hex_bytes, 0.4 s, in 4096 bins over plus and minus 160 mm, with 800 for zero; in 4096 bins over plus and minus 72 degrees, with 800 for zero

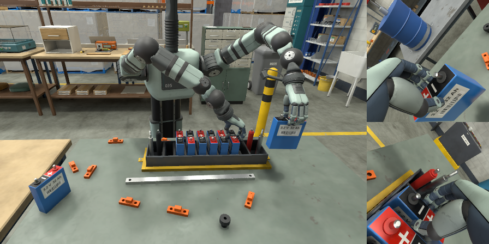R 214 461 738, -1 100 3, 100 1 8, 24, tips 13 20 104, 18 57 105, 4 57 105, -10 57 102. L 352 313 613, 0 100 -1, -5 1 100, 24, tips 12 -22 104, 19 -58 105, 3 -58 105, -10 -59 102. Base. Camera 572, 1 47 88, 100 -2 0

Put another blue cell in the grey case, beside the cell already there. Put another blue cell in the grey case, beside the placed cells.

803804802800800800A9180E6E284680A8A882A80084E80E7FF83480D800800800800800800E52800800800800800800800800800800800800800800800
